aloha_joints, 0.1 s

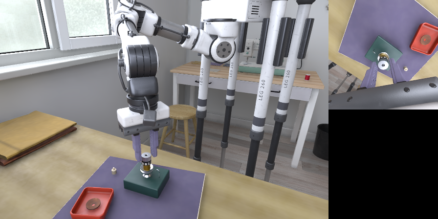R joints 32 110 -103 103 108 -73 170, 719 150 104, -1 1 -100, 97 -25 -1, 30. Torso joints 585. Camera 973 508 399, -61 -70 -38, -75 66 0
[0.567, 1.916, -1.803, 1.796, 1.882, -1.279, 2.966, 0.27, 0.585]

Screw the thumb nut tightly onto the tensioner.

[0.567, 1.914, -1.801, 1.796, 1.880, -1.281, 2.950, 0.33, 0.585]
